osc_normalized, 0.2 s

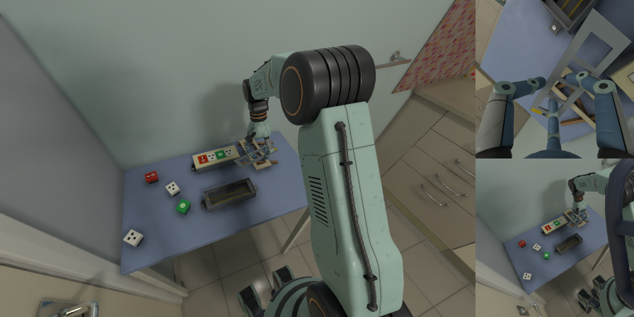R 454 -117 88, -30 -3 -95, 95 13 -30, 41, tips 0 -25 144, 28 12 146, -28 12 145. Base. Camera 45 178 630, 60 -27 -76, -42 -91 0

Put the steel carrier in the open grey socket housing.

[-0.033, 0.093, 0.005, 0.001, 0.006, 0.423, 0.62, 0.000, 0.000, 0.000, 0.000, 0.000, 0.000, 0.000, 0.000, 0.000, 0.000, 0.000, 0.000]
